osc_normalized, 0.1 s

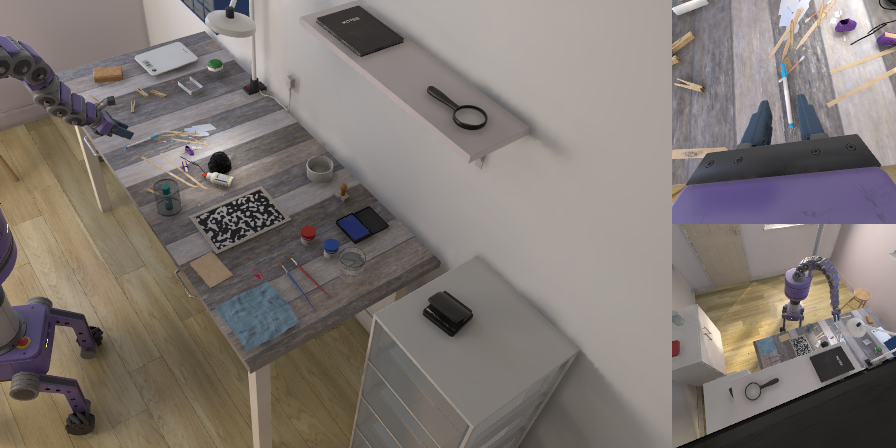R 475 510 71, 63 30 -71, 44 -90 1, 37. Base. Camera 812 -1353 1538, 16 66 -73, 98 -17 6

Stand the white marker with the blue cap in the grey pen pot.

[0.000, 0.000, 0.000, 0.000, 0.000, 0.000, 0.22, 0.000, 0.000, 0.000]
